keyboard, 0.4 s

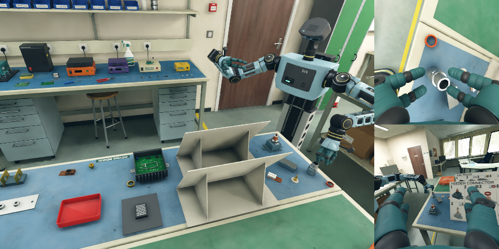R 303 391 1222, 50 7 -86, -86 13 -49, 112, tips 19 -66 131, 19 66 131, -19 66 131, -19 -66 131. L 695 706 764, -22 92 -33, -76 -37 -53, 34, tips 19 25 109, 19 -25 110, -19 -25 109, -19 26 110. Base. Camera 781, 2 55 84, 100 -4 0

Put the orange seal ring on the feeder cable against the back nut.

L> d24 f30 s29 k1 q14 j4
